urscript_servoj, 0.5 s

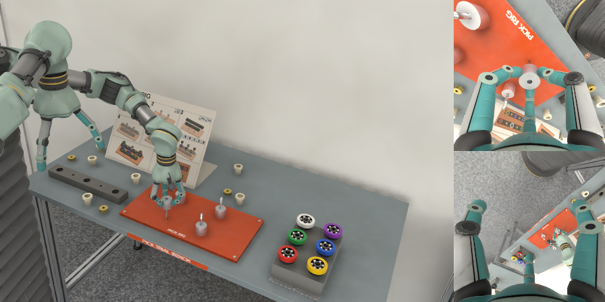R joints 103 11 -74 106 -119 130 143, 383 15 446, 0 0 -100, 0 100 0, 142, tips 0 -82 147, 71 41 147, -71 41 147. L joints 59 48 -76 86 -138 95 -112, 511 331 92, 0 0 -100, -50 -86 0, 30, tips 0 23 146, 20 -11 146, -21 -11 146. Torso joints 496. Base. Camera 912 -731 971, -17 84 -52, 97 24 6
servoj([1.8004, 0.1891, -1.2979, 1.8580, -2.0742, 2.2615, 2.4942]) # right
rq_move(0) # right
set_thumb([0.000, -0.082, 0.147]) # right
set_index([0.071, 0.041, 0.147]) # right
set_middle([-0.071, 0.041, 0.147]) # right
servoj([1.0367, 0.8420, -1.3273, 1.5010, -2.4159, 1.6557, -1.9465]) # left
rq_move(201) # left
set_thumb([0.000, 0.023, 0.146]) # left
set_index([0.020, -0.011, 0.146]) # left
set_middle([-0.021, -0.011, 0.146]) # left
set_torso([0.496])
set_base([0.000, 0.000, 0.0000])

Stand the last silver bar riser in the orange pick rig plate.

servoj([1.8003, 0.1892, -1.2975, 1.8589, -2.0741, 2.2617, 2.4950]) # right
servoj([0.9552, 0.7897, -1.3266, 1.3908, -2.4184, 1.5401, -1.9442]) # left
rq_move(228) # left
set_thumb([0.000, 0.015, 0.142]) # left
set_index([0.011, -0.006, 0.142]) # left
set_middle([-0.011, -0.004, 0.141]) # left
